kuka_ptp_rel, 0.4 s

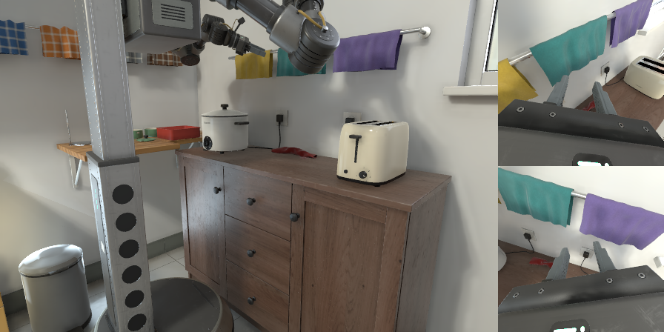R joints 36 38 -13 134 -76 -52 81, 576 -236 1274, 89 30 -35, 43 -82 37, 46. L joints 65 31 -61 131 -63 -66 100, 566 73 1276, 84 -42 -35, -53 -76 -37, 46. Torso joints 943. Base. Camera -315 -1018 1080, 58 79 -23, 80 -59 -1

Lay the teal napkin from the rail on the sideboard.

R: PTP_REL {A1 29.77, A2 1.18, A3 -32.43, A4 -7.99, A5 -6.66, A6 1.85, A7 14.98}
R: GRIP(46.1)
L: PTP_REL {A1 17.87, A2 -3.70, A3 -11.58, A4 -7.74, A5 -9.84, A6 11.49, A7 7.56}
